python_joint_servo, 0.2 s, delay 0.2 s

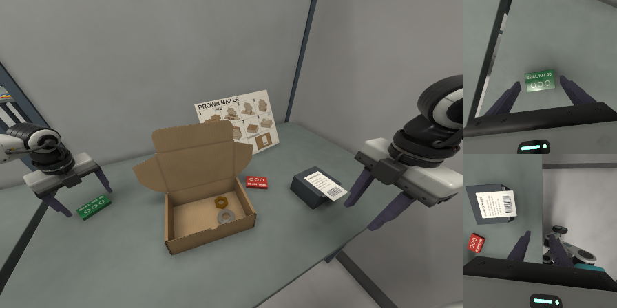R joints 130 95 -106 134 -75 110 -48, 268 -379 951, 0 0 -100, -100 0 0, 50. L joints 99 41 -109 70 -88 76 -113, 604 340 844, 14 11 -98, 62 -79 0, 105. Torso joints 291. Base. Camera 154 -25 1276, 77 -23 -59, -28 -96 0
right.servo_j([2.272, 1.667, -1.851, 2.343, -1.315, 1.911, -0.841])
right.gripper.move(0.050)
left.servo_j([1.727, 0.711, -1.906, 1.217, -1.541, 1.323, -1.972])
left.gripper.move(0.105)
torso.move(0.291)
base.move(0.000, 0.000, 0.000)

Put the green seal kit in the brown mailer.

right.servo_j([2.272, 1.665, -1.851, 2.342, -1.315, 1.911, -0.840])
left.servo_j([1.696, 0.706, -1.910, 1.207, -1.551, 1.294, -1.972])
